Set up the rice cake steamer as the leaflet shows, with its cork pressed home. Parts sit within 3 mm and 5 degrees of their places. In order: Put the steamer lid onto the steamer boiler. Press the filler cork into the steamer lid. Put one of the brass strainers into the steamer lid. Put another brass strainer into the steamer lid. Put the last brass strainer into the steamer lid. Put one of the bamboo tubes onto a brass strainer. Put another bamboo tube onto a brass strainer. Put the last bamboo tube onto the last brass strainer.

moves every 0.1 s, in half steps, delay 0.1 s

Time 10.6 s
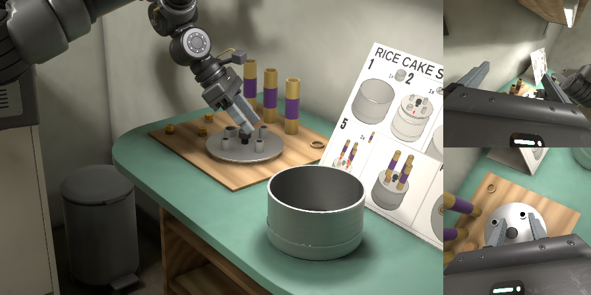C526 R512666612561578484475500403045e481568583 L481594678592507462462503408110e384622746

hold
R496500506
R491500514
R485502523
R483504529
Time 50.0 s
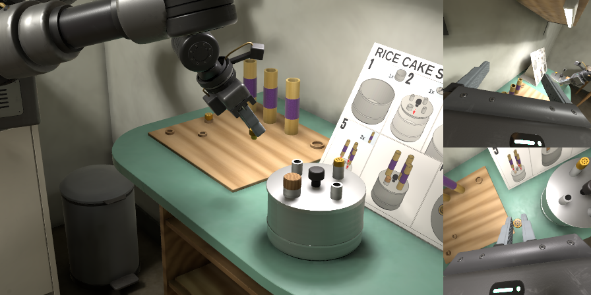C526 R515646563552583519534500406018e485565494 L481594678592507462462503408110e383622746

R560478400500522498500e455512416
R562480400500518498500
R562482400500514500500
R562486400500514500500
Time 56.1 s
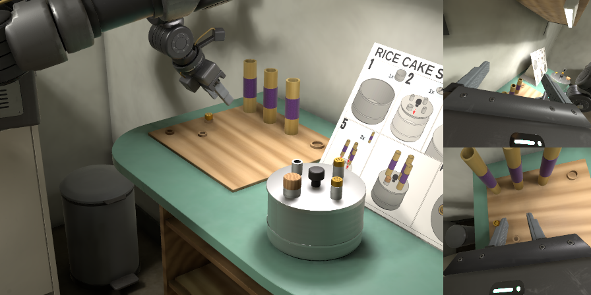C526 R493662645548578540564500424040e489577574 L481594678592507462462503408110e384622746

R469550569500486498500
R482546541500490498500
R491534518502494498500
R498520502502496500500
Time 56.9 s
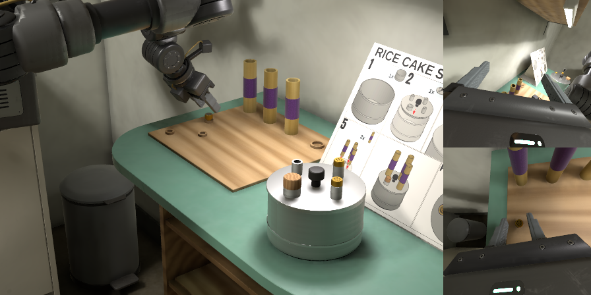C526 R488673657544577545571500430040e486586581 L481594678592507462462503408110e383622746

hold
hold
R502510500
R502520502
R502526500
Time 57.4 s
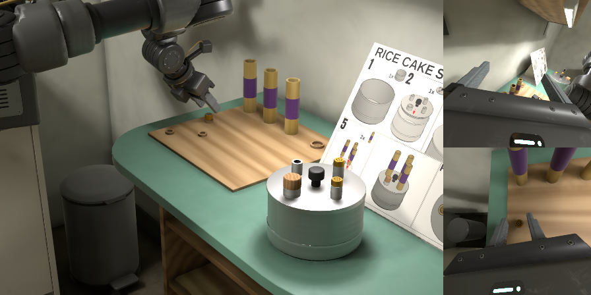C526 R488674657544577545571500430040e486588581 L481594678592507462462503408110e383622746

R500522500
R500514500
R500506500
hold
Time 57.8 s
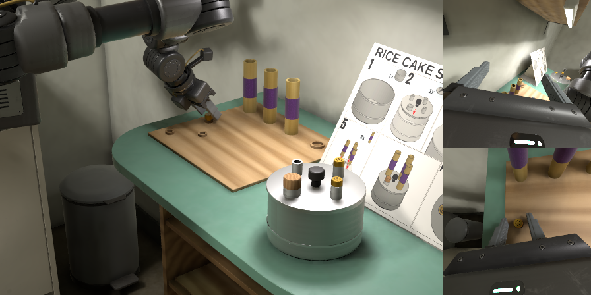C526 R488678657544577545571500430040e486590582 L481594678592507462462503408110e383622746

R500500498500500500460
hold
hold
hold
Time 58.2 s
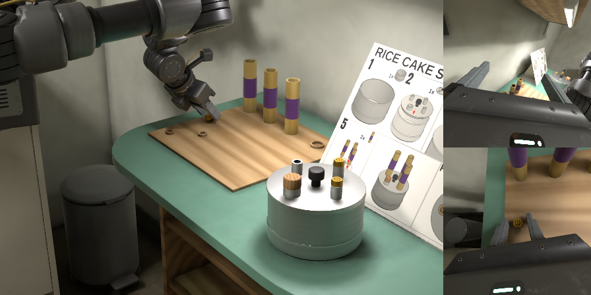C526 R488678657544577545571500430023e486590582 L481594678592507462462503408110e383622746

hold
hold
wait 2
R500486500
R500470498
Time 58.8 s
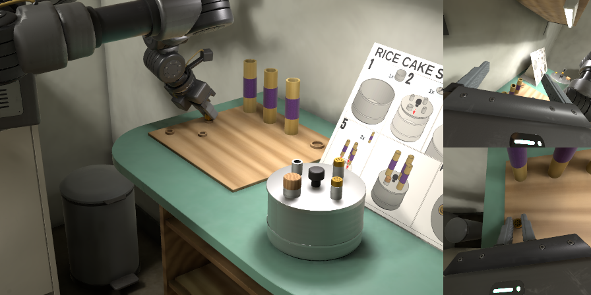C526 R488677657544577545571500430018e486590581 L481594678592507462462503408110e383622746

R505450484500502500500
R511440466500506500500
R523446435500510500500e516446455
R532464407500514500500e523454437
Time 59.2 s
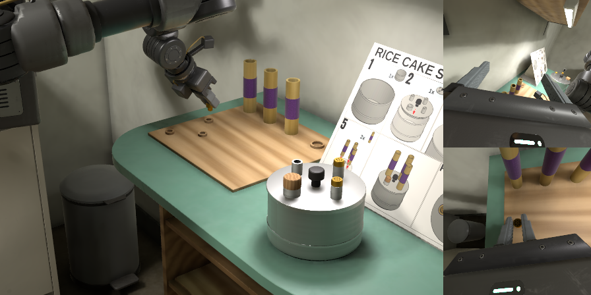C526 R490667651546577544569500428018e488581576 L481594679592507462462503408110e383622746

R537474389500516500500
R539476386498516500500
R541478386498516500500
R539478388498516500500
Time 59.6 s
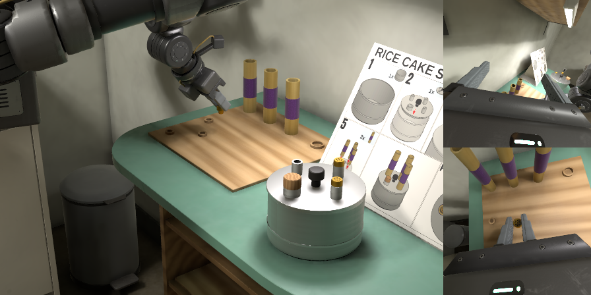C526 R498662629551577539561500421018e493574560 L481594678592507462462503408110e383622746

R539478389500516500500e512470408
R539478390500516500500
R539478388500516500500
R539476388498516500500
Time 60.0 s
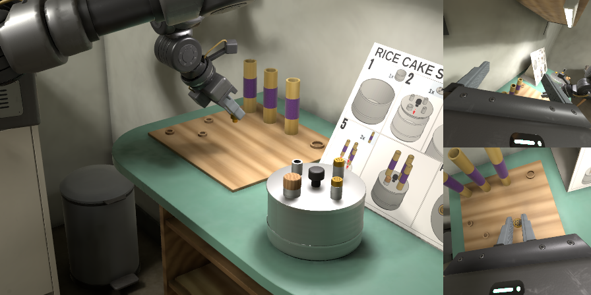C526 R505657606555577533552500414018e495570540 L481594678592507462462503408110e383622746

R537476389498516500500
R537476387500518500500e487484389
R539476388500520500500e481486385
R539474388500520500500e473490385
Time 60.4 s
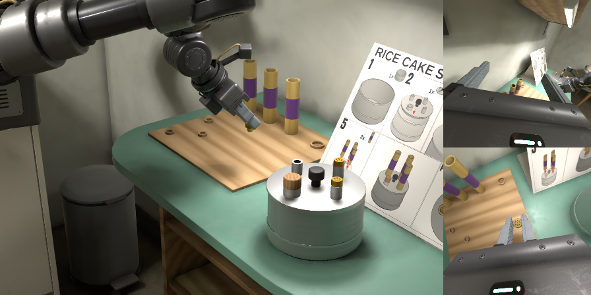C526 R513652584558577526541500409018e493567517 L481594678592507462462503408110e383622746

R537474389500518500500e465496380
R537474389500516500500e457502380
R537472389498514500500
R537470391498514500500
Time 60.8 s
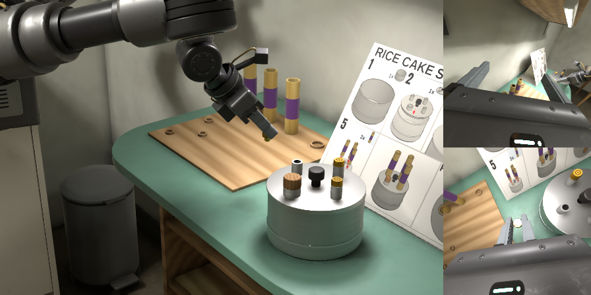C526 R520647562560577519531500405018e485567493 L481594678592507462462503408110e383622746

R532472401500514500500
R528478415500512500500
R518494443500510500500
R511508468500508500500
